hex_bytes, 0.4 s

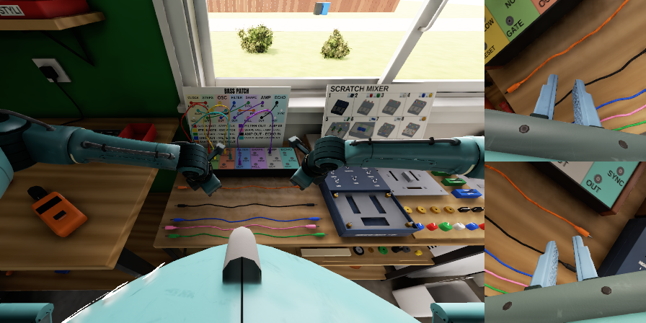R 188 446 349, -2 93 38, 68 -26 69, 21. L -112 460 337, 0 93 36, 66 27 -70, 21. Base. Head 0 46. Camera 559, 0 72 70, 100 0 0

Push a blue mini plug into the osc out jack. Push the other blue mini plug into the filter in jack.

6497587F08545A2566CEC5D77FF7C978F59AAA0CE4800800800800800
